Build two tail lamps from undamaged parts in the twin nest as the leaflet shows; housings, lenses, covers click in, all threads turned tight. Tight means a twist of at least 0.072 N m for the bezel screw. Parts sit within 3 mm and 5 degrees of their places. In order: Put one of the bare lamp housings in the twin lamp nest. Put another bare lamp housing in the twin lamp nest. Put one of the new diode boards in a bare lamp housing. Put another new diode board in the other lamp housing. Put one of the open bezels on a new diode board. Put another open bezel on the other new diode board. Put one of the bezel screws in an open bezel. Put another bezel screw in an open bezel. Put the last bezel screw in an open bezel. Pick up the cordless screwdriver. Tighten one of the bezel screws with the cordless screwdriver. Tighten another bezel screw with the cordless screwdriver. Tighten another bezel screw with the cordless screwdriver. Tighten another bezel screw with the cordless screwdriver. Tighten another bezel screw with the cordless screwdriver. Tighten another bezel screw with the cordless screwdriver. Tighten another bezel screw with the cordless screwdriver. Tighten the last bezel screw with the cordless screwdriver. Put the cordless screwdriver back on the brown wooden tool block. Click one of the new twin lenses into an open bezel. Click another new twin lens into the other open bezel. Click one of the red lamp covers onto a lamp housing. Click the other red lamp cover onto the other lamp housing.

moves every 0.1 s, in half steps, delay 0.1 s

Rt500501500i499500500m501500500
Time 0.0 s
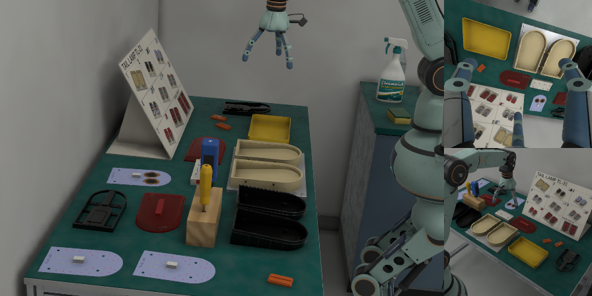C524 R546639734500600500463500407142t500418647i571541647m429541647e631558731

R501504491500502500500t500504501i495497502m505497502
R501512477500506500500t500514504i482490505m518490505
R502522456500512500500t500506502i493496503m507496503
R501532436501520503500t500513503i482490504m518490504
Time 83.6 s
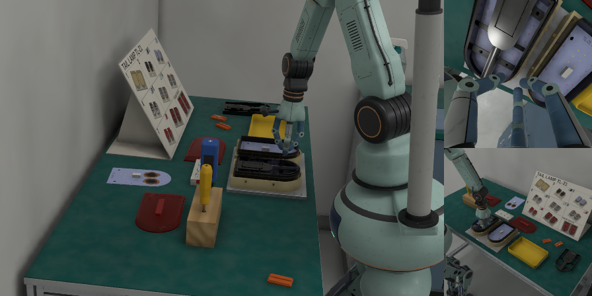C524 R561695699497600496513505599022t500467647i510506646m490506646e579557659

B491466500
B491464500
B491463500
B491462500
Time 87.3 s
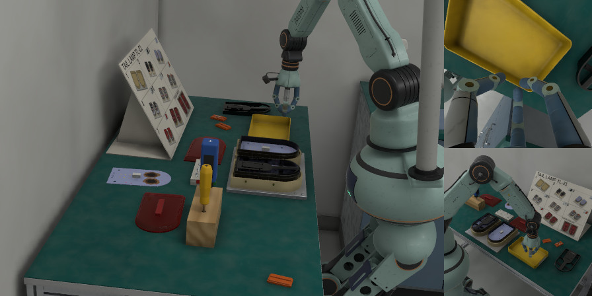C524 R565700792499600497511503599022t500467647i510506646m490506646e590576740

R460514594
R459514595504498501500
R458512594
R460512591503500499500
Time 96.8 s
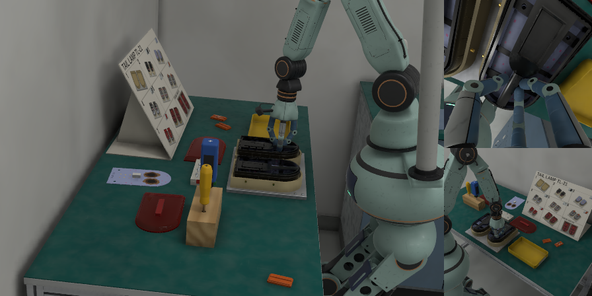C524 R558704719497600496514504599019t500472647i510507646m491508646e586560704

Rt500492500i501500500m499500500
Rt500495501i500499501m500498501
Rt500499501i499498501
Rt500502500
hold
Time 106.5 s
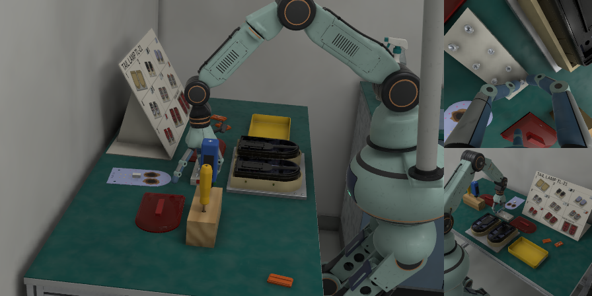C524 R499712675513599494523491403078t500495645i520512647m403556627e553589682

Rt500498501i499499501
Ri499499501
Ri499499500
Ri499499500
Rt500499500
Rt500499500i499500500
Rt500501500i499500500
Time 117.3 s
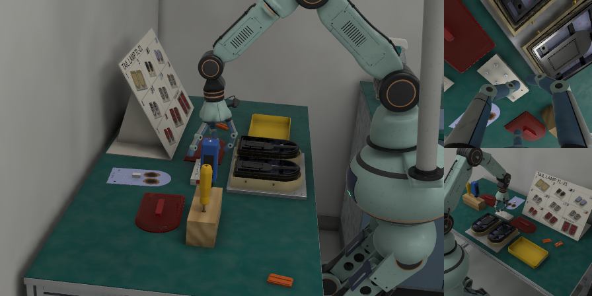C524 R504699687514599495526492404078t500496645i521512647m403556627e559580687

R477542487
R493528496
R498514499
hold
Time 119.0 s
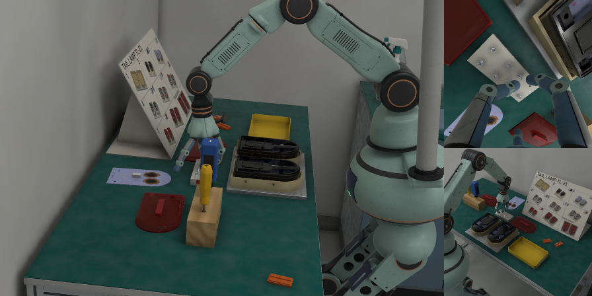C524 R500709684513599494524491403078t500496645i521512647m403556627e554587687

R500516500
R500510500
hold
hold
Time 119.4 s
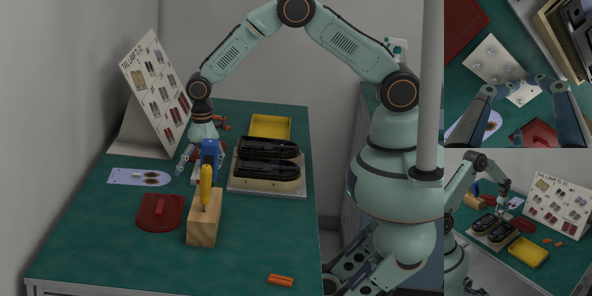C524 R500712684513599494524491403078t500496645i521512647m403556627e553588687

Rt500499500
Ri499499500
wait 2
Ri499500500
Ri499500500
hold
Ri499499500
hold
Ri499499500
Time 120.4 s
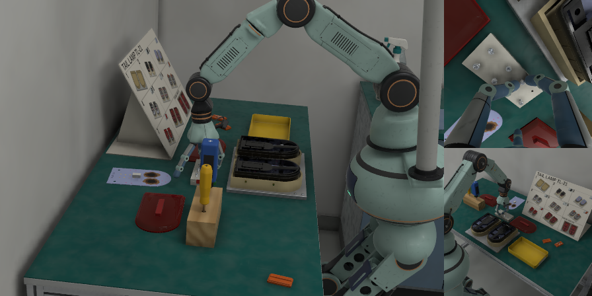C524 R500712684513599494524491403077t500495645i519511647m403556627e553588687

hold
Ri499500500
hold
Ri499500500
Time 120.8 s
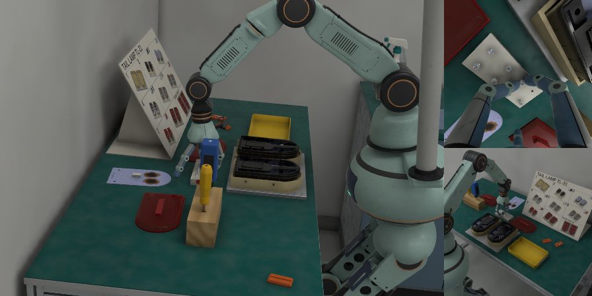C524 R500712684513599494524491403077t500495645i519511647m403556627e553588687

Ri499499500
Rt500501500
hold
hold
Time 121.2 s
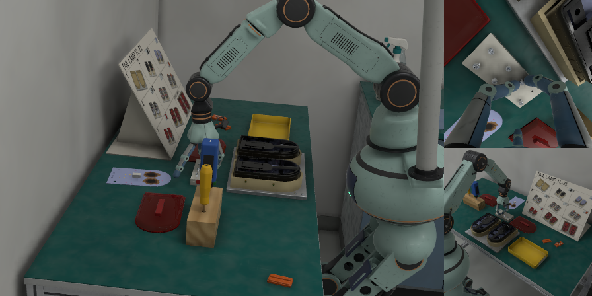C524 R500712684513599494524491403076t500495645i518510647m403556627e553588687

hold
Ri499500500
Rt500499500
hold
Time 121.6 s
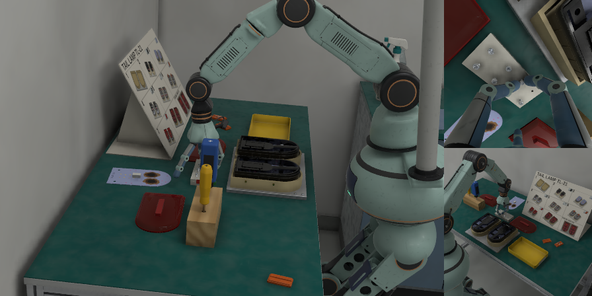C524 R500712684513599494524491403076t500495645i518511647m403556627e553588687

hold
hold
Rt500501500
R500498500
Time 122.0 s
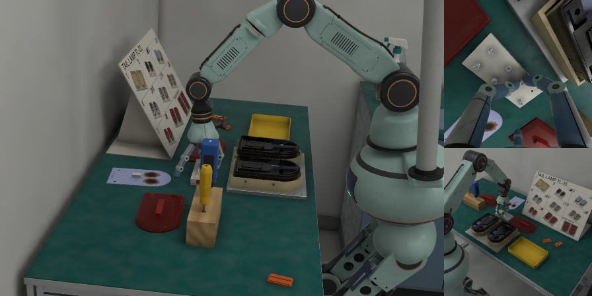C524 R500712684513599494524491403076t500494645i518511647m403556627e553588687

R500488500
R504472501
R519452508500496500500i500499500
R537436517500492500500
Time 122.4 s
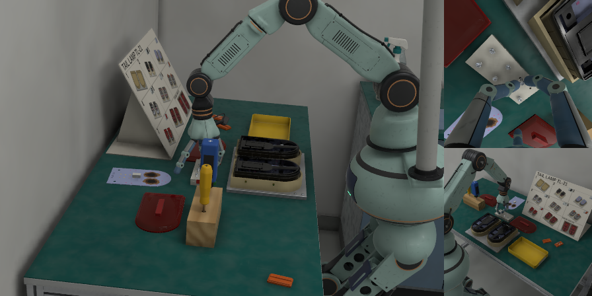C524 R501706685512599494525491404076t500495645i518511647m403556627e556584687

R563440527500490500500
R586452537500486500500t500499500
R596468543500484500500
R596478543502482501500
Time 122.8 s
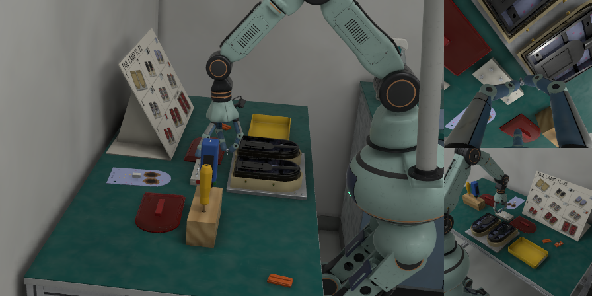C524 R518696692512599495534491406077t500494645i518510647m403556627e570570690

R599484543502482501500t500501500i499500500
R599490543500482500500t500501500
R592494541501484498500
R587498538503484499500
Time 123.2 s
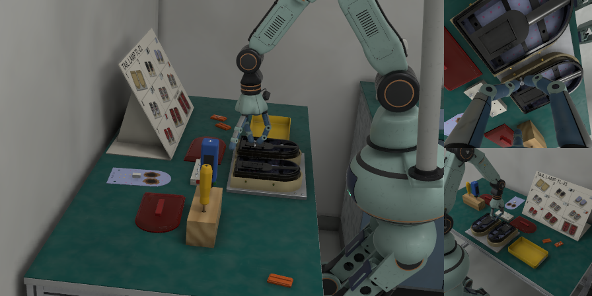C524 R539693701511599497546492412076t500495645i518510647m403556627e583560693

R576504533502486501500
R569512530500488500500
R554522523501490498500
R537530517501494498500
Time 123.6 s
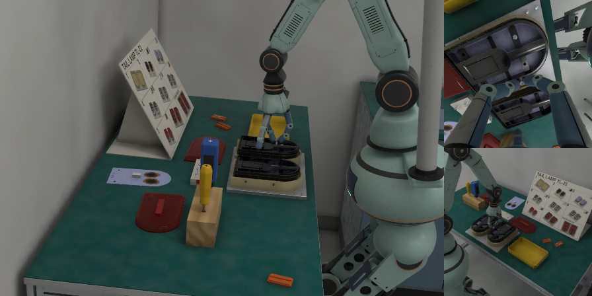C524 R554696708510599498554493416076t500495645i518510647m403556627e588557695

R516530508t500499500
R505524503
R501514498
R501506498t500501500
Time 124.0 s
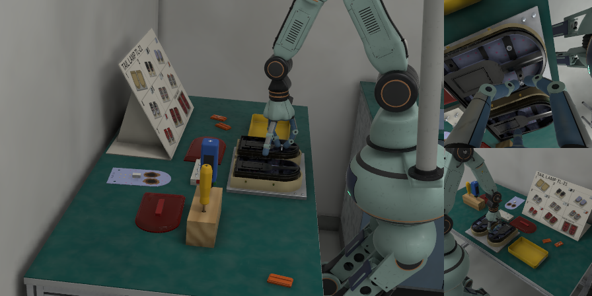C524 R556701709511599498555493417077t500494645i518510647m403556627e585560697

hold
hold
hold
R501504503
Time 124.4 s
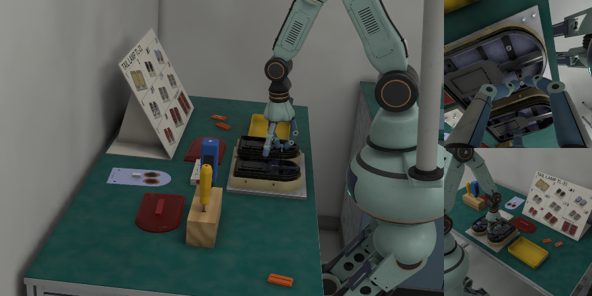C524 R556701709511599498555493417076t500495645i518510647m403556627e584560697

R502508504
R502510504500498500500
R500508500t500499500
R499504497
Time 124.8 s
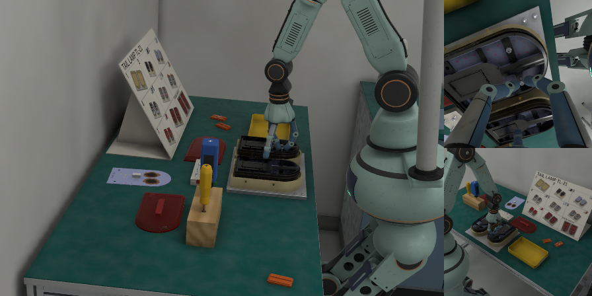C524 R557703709511599499556493417076t500495645i518510647m403556627e583561698

R499504497
R499504497t500501500
R499504497
R499504497
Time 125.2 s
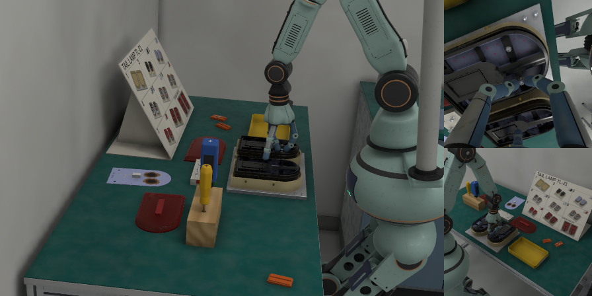C524 R556703709511599499556493417076t500495645i518510647m403556627e582561698

R500504500
hold
R499502502
R500502500
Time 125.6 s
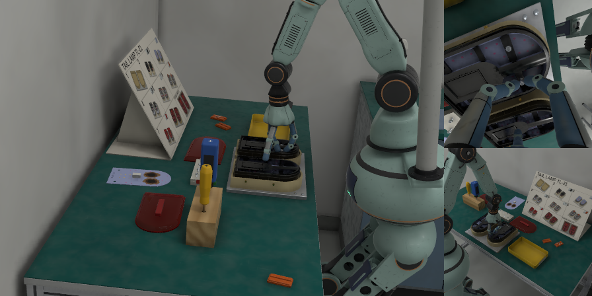C524 R556704709511599499556493417076t500495645i518510647m403556627e582562698

hold
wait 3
R500502500i500499500
R500506500
R500506500
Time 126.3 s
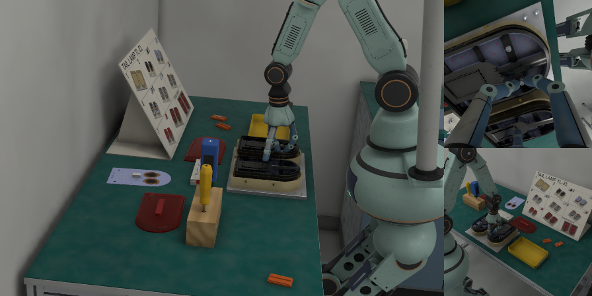C524 R557705709511599499556493417076t500495645i518510647m403556627e581562698

R500504500
Ri499500500
R500502500
hold
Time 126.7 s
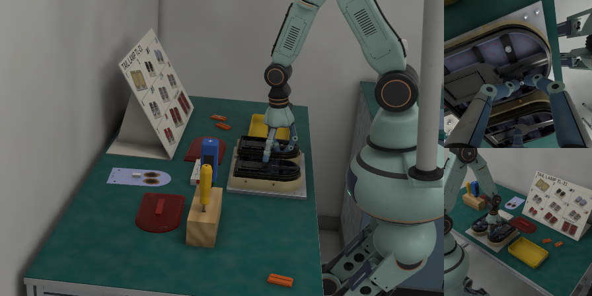C524 R557705709511599499556493417076t500495645i518510647m403556627e580562698

hold
Ri499500500
Ri501501500
hold
hold
Ri501500500
Ri501500500
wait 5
R500486500t500501499
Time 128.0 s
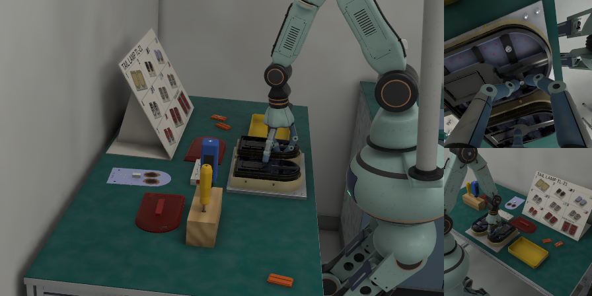C524 R556705709511599499556493417077t500495645i519511647m403556627e580562698

R497472501
R482456495500504500500
R458450487500508500500i501501500
R429464480500514500500i501501499
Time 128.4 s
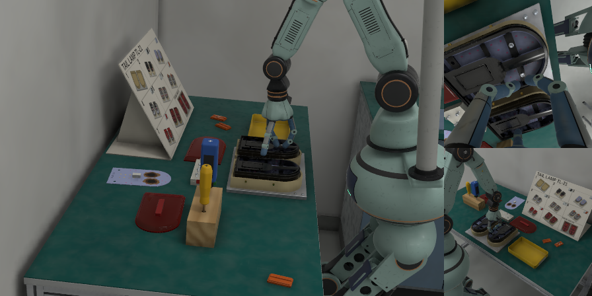C524 R552697707511599498553493416077t500496644i520511647m403556627e586559695

R407484475499516497500
R394500472499518497500i501501499
R394508469498520499500
R398512469498518499500
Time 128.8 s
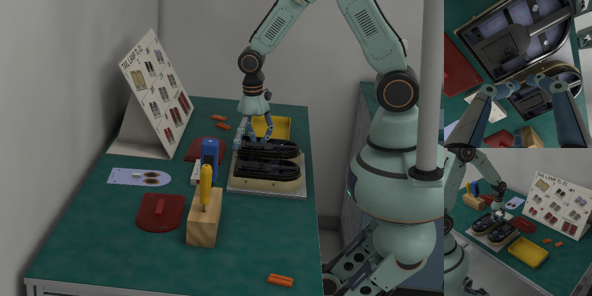C524 R531696701512599497541492409078t500496644i521512646m403556627e576565694

R397516471498518499500
R397522471498518499500
R403528473500518500500
R422534477499514502500
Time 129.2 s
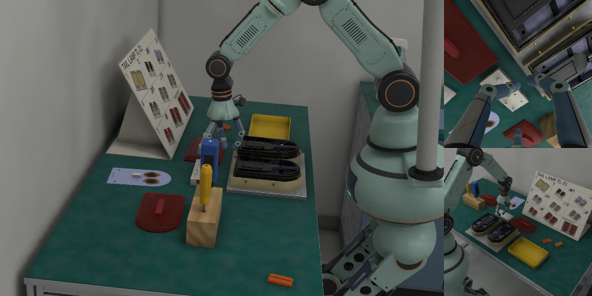C524 R509700695514599495528491405078t500496644i521512646m403556627e562577692

R443538484499510502500
R469532492
R489522498499502502500
R498512499
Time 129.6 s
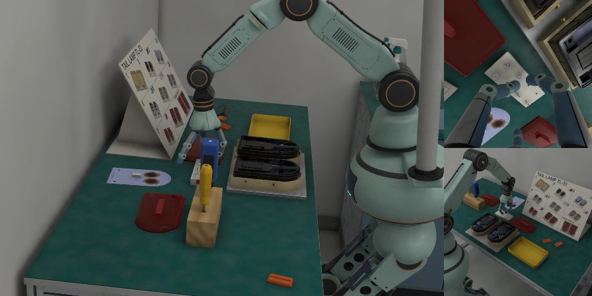C524 R501707693513599494524491403078t500496644i521512646m403556627e556585691

R500506500
hold
hold
hold
R500510500t500499500
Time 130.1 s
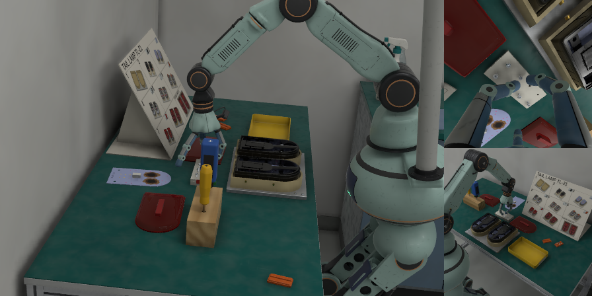C524 R501708693513599494524491403078t500496644i521512646m403556627e555585691

R500520500
R500522500
R500518500
R500510500
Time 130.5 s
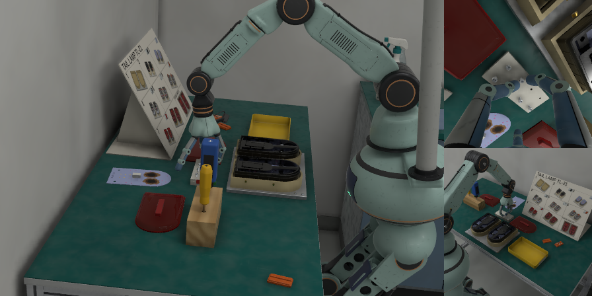C524 R501712693513599494524491403079t500495644i521512646m403556627e554588691

R500504500
hold
hold
Ri499499500
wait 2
Ri499499500
hold
Ri499499500
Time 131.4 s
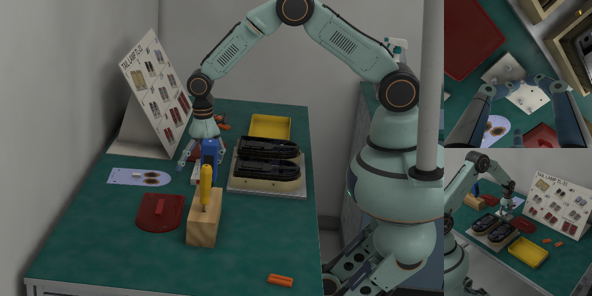C524 R501712693513599494524491403077t500495644i520511646m403556627e554588691

hold
Ri499500500
Ri499500500
hold
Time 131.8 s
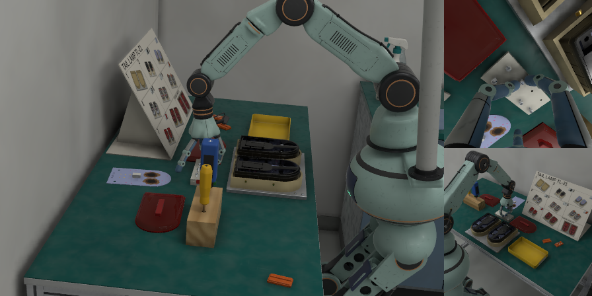C524 R501712693513599494524491403077t500495644i519511646m403556627e554588691

Ri499499500
hold
Rt500501500
hold
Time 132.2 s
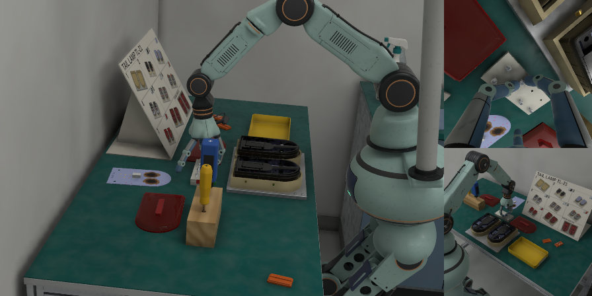C524 R501712693513599494524491403076t500495644i518510646m403556627e554588691

hold
Ri499500500
hold
hold
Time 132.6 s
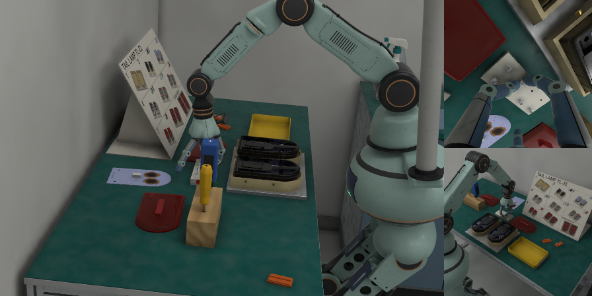C524 R501712693513599494524491403076t500496645i518511647m403556627e554588691

R500498500t500499500
R500488500
R502474501
R511452512500498500500
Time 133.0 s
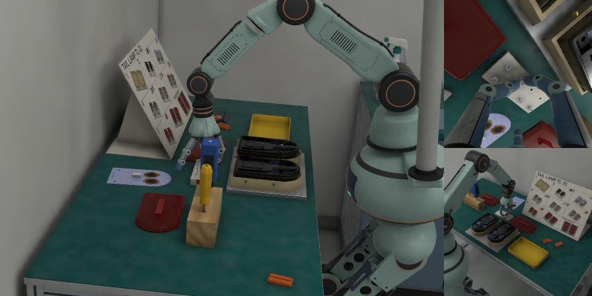C524 R501709693513599494524491403076t500495645i518511647m403556627e555586691

R521436526502494501500t500501500
R539438547502488501500
R554450564501482503500
R563464575501478503500
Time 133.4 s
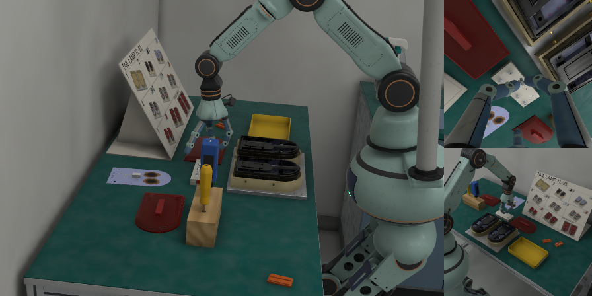C524 R509697702511599495532492406076t500495645i518511647m403556627e564575695

R567476577502478501500i500499500
R563486575502478501500
R560494573502480501500
R554502564500482500500
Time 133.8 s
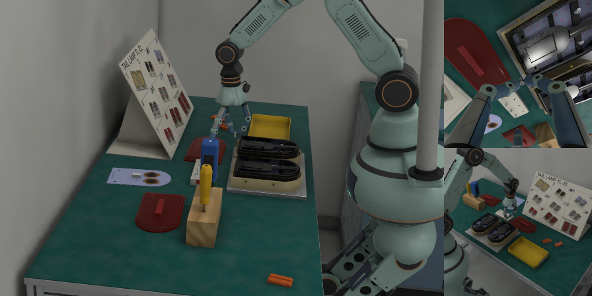C524 R522693718510599497547493412076t500495645i518510647m403556627e573568701

R548510558502484501500
R536522543503488499500i499500500
R523532527503492499500t500499500
R510530514
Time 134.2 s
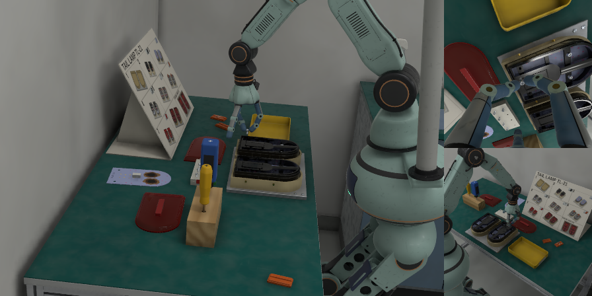C524 R530698728510600499555494417076t500495645i518510647m403556627e575568705

R504522505
R500512500500500500500t500501500
hold
R500502500t500501500
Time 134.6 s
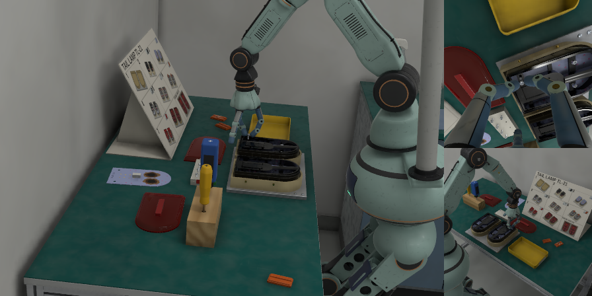C524 R531701729510600499556494417076t500495645i518510647m403556627e573570706

hold
Rt500499500
hold
hold
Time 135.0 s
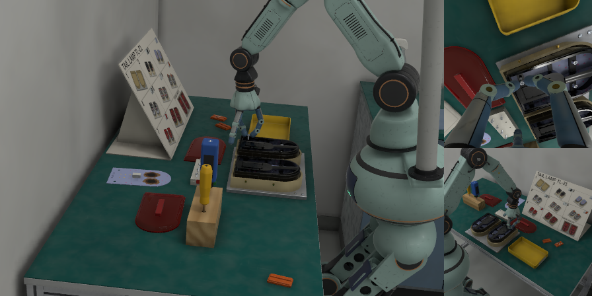C524 R531701729510600499556494417076t500495645i518510647m403556627e573570706

R501504503
R502510504t500501500
R501510503
R498506499
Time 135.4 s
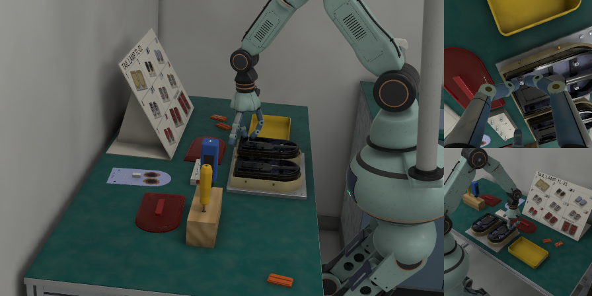C524 R531702729510600499556493417076t500495645i518510647m403556627e572570707

R499504497
R499504497
R499504497
R499504497
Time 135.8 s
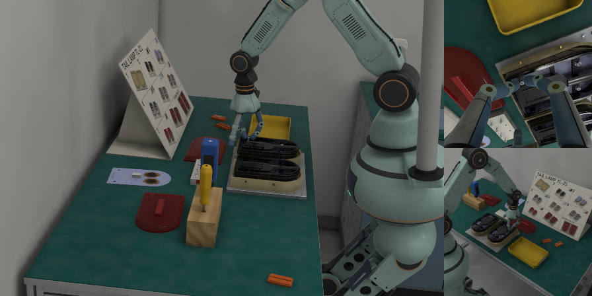C524 R531703729510600499556494417076t500495645i518510647m403556627e572571707

Rt500499500
R500504500
R500504500
R500504500t500501500
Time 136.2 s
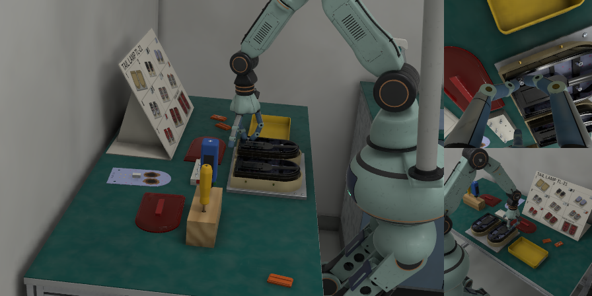C524 R531704729510600499556494417076t500495645i518510647m403556627e571571707

hold
hold
hold
hold
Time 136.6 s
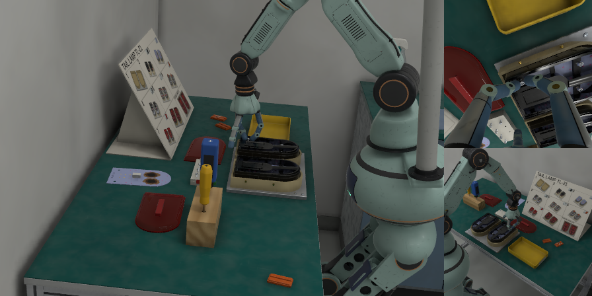C524 R531704729510600499556494417076t500496645i518510647m403556627e571571707

hold
hold
hold
Rt500498501i501500500
hold
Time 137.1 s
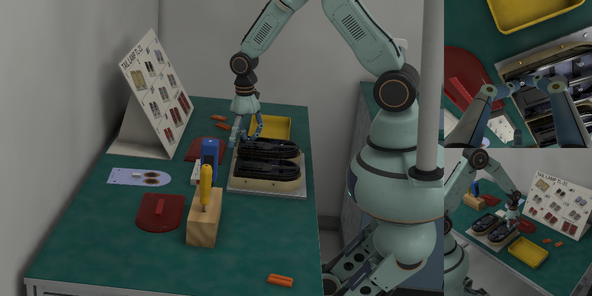C524 R531704729510600499556494417076t500496645i518511647m403556627e571571707

hold
Ri501501500
hold
hold
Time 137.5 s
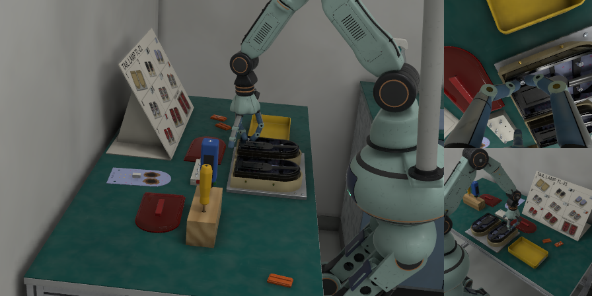C524 R531704729510600499556494417077t500496645i519511647m403556627e571571707

hold
hold
hold
hold
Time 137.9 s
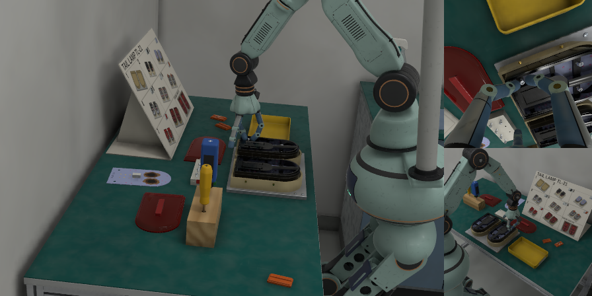C524 R531704729510600499556494417077t500496645i520511647m403556627e571571707

hold
R499496502
R499492502
R500490500
R501490498
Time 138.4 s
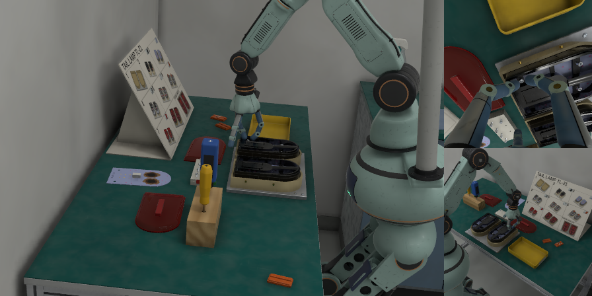C524 R531703729510600499556494417078t500495645i520511647m403556627e572571707

R500490500t500501500i501500500
R500492500
R500496500
R500498500i501501500
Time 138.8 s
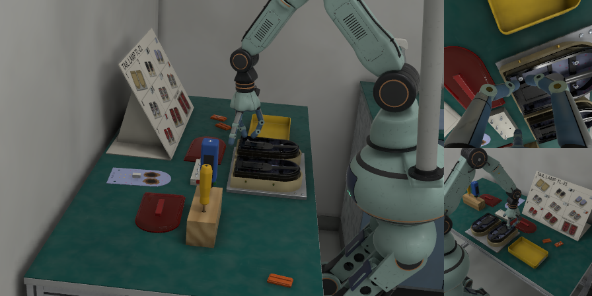C524 R531701729510600499556494417078t500495645i520511647m403556627e573570706

hold
hold
hold
R498488499t500500499
R493476493500502500500
